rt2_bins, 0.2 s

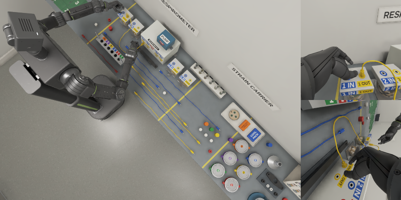R 570 -115 100, 70 -20 -68, 12 98 -17, 12, tips 13 22 104, 13 57 105, 5 37 62, -8 34 55, -18 34 49. L 658 184 169, 34 -58 -74, -94 -25 -23, 12, tips 12 -22 104, 13 -57 106, 6 -37 62, -8 -34 55, -18 -33 50. Base. Camera 221 -631 1428, 9 10 -99, 74 -67 0

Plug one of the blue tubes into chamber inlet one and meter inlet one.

0 125 112 140 130 129 110 217 128 128 128 128 128 128 128 128 128 128 128 128 128 128 128 122 135 128 145 104 131 215 128 128 128 128 128 128 128 128 128 128 128 128 128 128 128 128 128 128
